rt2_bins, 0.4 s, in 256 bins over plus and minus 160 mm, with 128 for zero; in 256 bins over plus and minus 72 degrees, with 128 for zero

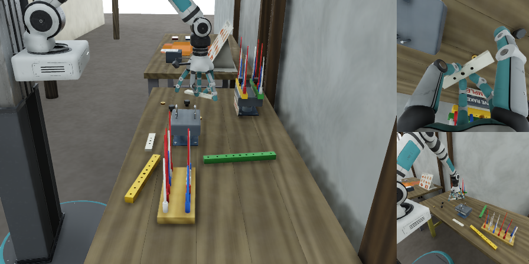R 597 13 139, 0 0 -100, 69 73 0, 25, tips 0 -18 146, 90 -29 145, 13 18 146, -13 18 146, -90 -29 145. Base. Camera 361 -1269 561, 16 89 -42, 98 -17 2

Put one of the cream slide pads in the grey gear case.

0 119 94 137 127 128 100 238 128 128 128 128 128 128 128 128 128 128 128 128 128 128 128 128 128 128
